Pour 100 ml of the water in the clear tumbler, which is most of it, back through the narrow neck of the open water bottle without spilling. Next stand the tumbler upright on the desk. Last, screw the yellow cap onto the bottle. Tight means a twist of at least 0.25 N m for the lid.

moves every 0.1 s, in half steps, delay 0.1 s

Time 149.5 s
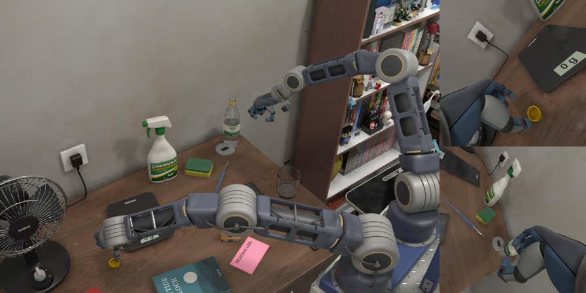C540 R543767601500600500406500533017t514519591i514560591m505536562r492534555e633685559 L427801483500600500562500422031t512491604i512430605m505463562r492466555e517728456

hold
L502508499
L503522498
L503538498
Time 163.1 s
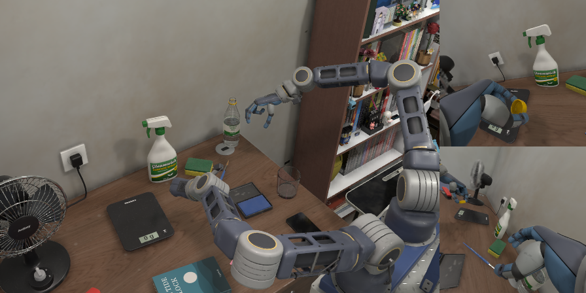C540 R539763593471587459404476517047t513509605i520569605m505569605r492534555e651712582 L481778524506585552595510472017t513482605i513443605m506462554r492464548e527723415

R494492485477486523500 L545476537522490472500e492516506
R493492483476486524500 L546478538522492472500e490520507
R491494484474486523500 L545478537520490473500e490520510
R490496482474486523500 L545478537519490472500e490518510
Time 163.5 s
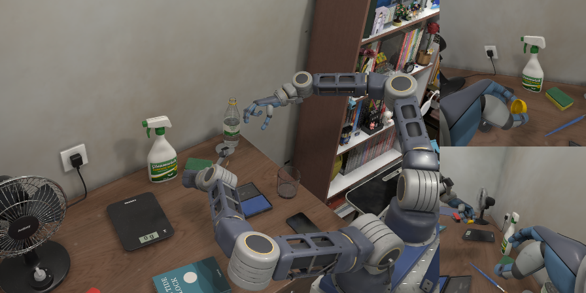C540 R537761589462572441408462512047t513509605i520569605m505569605r492534555e653729588 L491773533519573566598493479017t513482605i513442606m506462554r492464548e525726417

R491494484474486523500 L545476537522490472500e488524514
R493494483474486523500 L545478537522490472500e486530515
R490494482476486522500 L545478537522490472500e487528516
R490496482476486522500 L546478538522490472500e485534518
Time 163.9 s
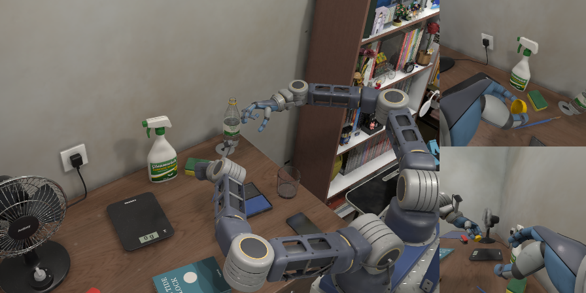C540 R534760584459550423415448512047t513509605i520569605m505569605r492534555e649749591 L502767543528554579595473485017t513482605i513442606m506462554r492464548e522733420

R490496482474486523500 L546478538519490472500e484534523
R490494482474486523500 L545478537519490472500e485534528
R490494482474486523500 L546478538522490472500e485540528
R491494480476486522500 L548478537522490472500e485548530
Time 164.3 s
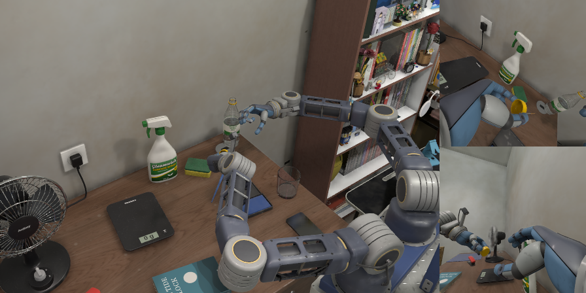C540 R532758581461530413423438513047t513509605i520569605m505569605r492534555e644760590 L510763551531537587589457486017t513482605i513442606m506462554r492464548e519738424

R489496481476486522500 L548478537522490472500e485548535
R490494482476486522500 L545480537520490473500e487544541
R490496482478488520500 L541482535519492475500e489544540
R492496486483490517500 L536484526515494480500e491536536
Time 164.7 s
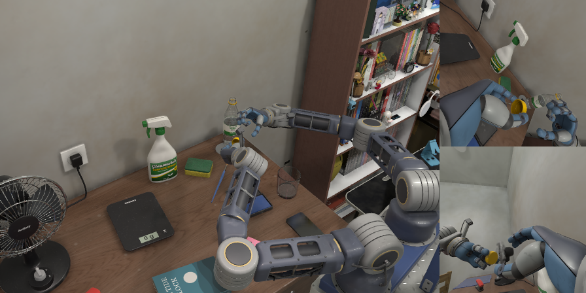C540 R529757577468505405433428518047t513509605i520569605m505569605r492534555e634774586 L521757560529514595579440485017t513482605i513442606m506462554r492464548e516750433

R498496490488492511500 L524488517511496488500e497526527
R498498494492496506500 L514492510505496494500
R500496497 L507494503503498498500
hold
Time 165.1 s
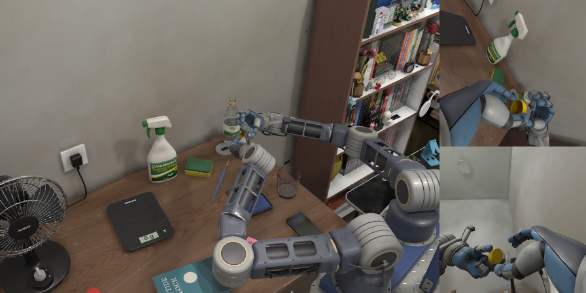C540 R528756575473495404438425522047t513509605i520569605m505569605r492534555e630778585 L526755564527505596574435483017t513482605i513442606m506462554r492464548e515754437

hold
hold
hold
hold
